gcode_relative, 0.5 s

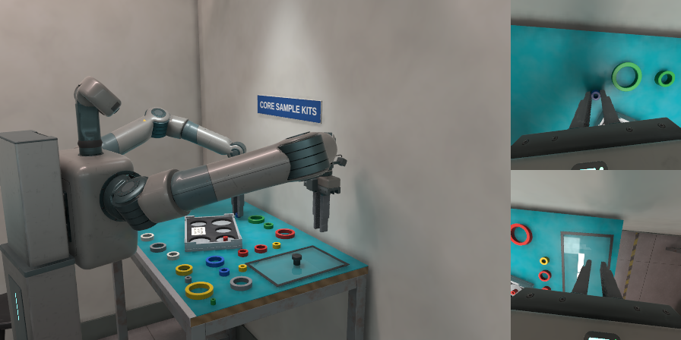R 600 -390 129, 0 0 -100, -26 -96 0, 22. L 699 133 26, 0 0 -100, 0 -100 0, 22. Camera -435 -1243 612, 65 73 -22, 74 -67 -1

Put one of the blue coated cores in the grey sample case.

T2 G91 G1 X-77.0 Y-21.5 Z39.8 A0.1 B0.3 C0.5 S0.0
